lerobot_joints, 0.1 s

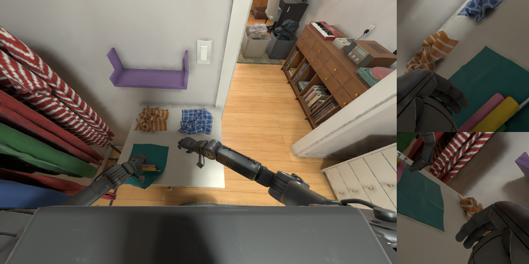R joints 23 20 -62 89 40 -26 -13, 434 88 887, 16 30 -94, 44 83 34, 30, tips 13 18 104, 18 61 105, 3 61 105, -11 61 103, -23 62 91. L joints -23 53 -22 118 6 -42 46, 348 291 869, 1 0 -100, -99 10 -1, 40, tips 13 -13 105, 17 -65 106, 3 -66 105, -10 -66 102, -23 -68 92. Torso joints 887. Base. Head 0 57. Camera 130 18 1547, 54 -1 -84, 0 -100 1
{"right_j1.pos": 22.6, "right_j2.pos": 20.3, "right_j3.pos": -62.4, "right_j4.pos": 89.1, "right_j5.pos": 40.4, "right_j6.pos": -26.1, "right_j7.pos": -13.0, "right_grip.pos": 38, "right_thumb_x.pos": 12.6, "right_thumb_y.pos": 17.9, "right_thumb_z.pos": 104.5, "right_index_x.pos": 17.6, "right_index_y.pos": 60.8, "right_index_z.pos": 105.3, "right_middle_x.pos": 3.2, "right_middle_y.pos": 60.9, "right_middle_z.pos": 105.1, "right_ring_x.pos": -10.8, "right_ring_y.pos": 61.4, "right_ring_z.pos": 102.6, "right_little_x.pos": -23.1, "right_little_y.pos": 62.4, "right_little_z.pos": 91.4, "left_j1.pos": -23.4, "left_j2.pos": 53.0, "left_j3.pos": -21.5, "left_j4.pos": 117.7, "left_j5.pos": 5.9, "left_j6.pos": -42.3, "left_j7.pos": 46.5, "left_grip.pos": 50, "left_thumb_x.pos": 12.8, "left_thumb_y.pos": -12.9, "left_thumb_z.pos": 104.7, "left_index_x.pos": 17.5, "left_index_y.pos": -65.3, "left_index_z.pos": 105.7, "left_middle_x.pos": 3.1, "left_middle_y.pos": -65.8, "left_middle_z.pos": 105.4, "left_ring_x.pos": -10.5, "left_ring_y.pos": -66.0, "left_ring_z.pos": 102.2, "left_little_x.pos": -23.2, "left_little_y.pos": -67.7, "left_little_z.pos": 92.1, "t1.pos": 887.4, "forward.pos": 0.0, "left.pos": 0.0, "turn_left.pos": 0.0, "pan.pos": 0.1, "tilt.pos": 57.3}

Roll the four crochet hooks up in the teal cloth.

{"right_j1.pos": 22.6, "right_j2.pos": 20.3, "right_j3.pos": -62.4, "right_j4.pos": 89.1, "right_j5.pos": 40.4, "right_j6.pos": -26.1, "right_j7.pos": -13.0, "right_grip.pos": 38, "right_thumb_x.pos": 12.7, "right_thumb_y.pos": 17.7, "right_thumb_z.pos": 104.5, "right_index_x.pos": 17.6, "right_index_y.pos": 60.9, "right_index_z.pos": 105.3, "right_middle_x.pos": 3.2, "right_middle_y.pos": 60.9, "right_middle_z.pos": 105.0, "right_ring_x.pos": -10.7, "right_ring_y.pos": 61.5, "right_ring_z.pos": 102.6, "right_little_x.pos": -23.1, "right_little_y.pos": 62.6, "right_little_z.pos": 91.4, "left_j1.pos": -23.6, "left_j2.pos": 53.5, "left_j3.pos": -21.3, "left_j4.pos": 118.4, "left_j5.pos": 6.2, "left_j6.pos": -42.7, "left_j7.pos": 46.6, "left_grip.pos": 51, "left_thumb_x.pos": 12.9, "left_thumb_y.pos": -12.3, "left_thumb_z.pos": 104.6, "left_index_x.pos": 17.4, "left_index_y.pos": -65.3, "left_index_z.pos": 105.7, "left_middle_x.pos": 3.1, "left_middle_y.pos": -65.8, "left_middle_z.pos": 105.4, "left_ring_x.pos": -10.4, "left_ring_y.pos": -66.2, "left_ring_z.pos": 102.2, "left_little_x.pos": -23.1, "left_little_y.pos": -67.9, "left_little_z.pos": 92.1, "t1.pos": 887.4, "forward.pos": 0.0, "left.pos": 0.1, "turn_left.pos": 0.0, "pan.pos": 0.1, "tilt.pos": 57.3}
